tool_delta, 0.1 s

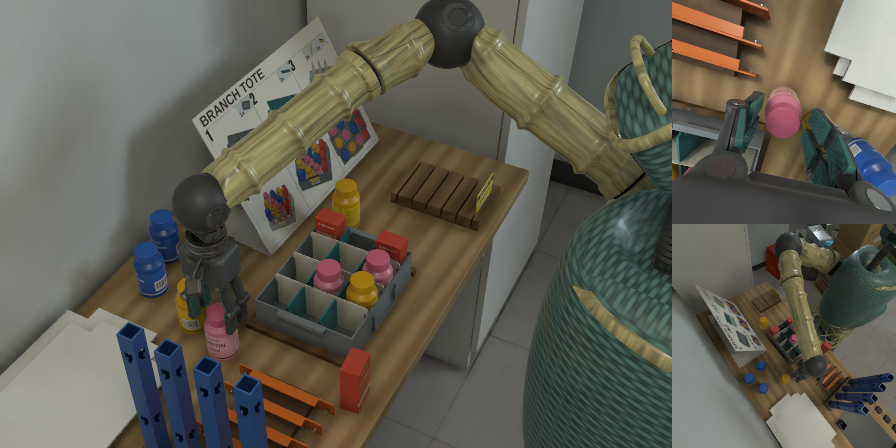R -203 1085 990, 0 100 0, -88 0 48, 60. Base. Camera 1187, -1 67 74, 100 1 0

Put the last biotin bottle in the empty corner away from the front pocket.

R499499500501501500475 B500500500
